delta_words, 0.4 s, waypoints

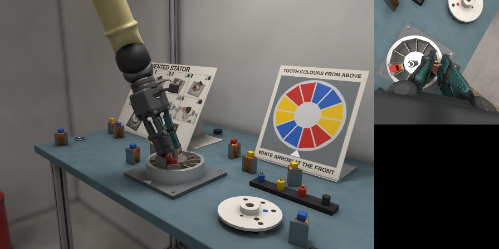R -51 263 789, 36 91 -21, -51 0 -86, 16. Base. Camera 368, 0 26 97, 100 0 0

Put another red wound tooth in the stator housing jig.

R left 1 down 17 ccw 1 close 16 B500500500
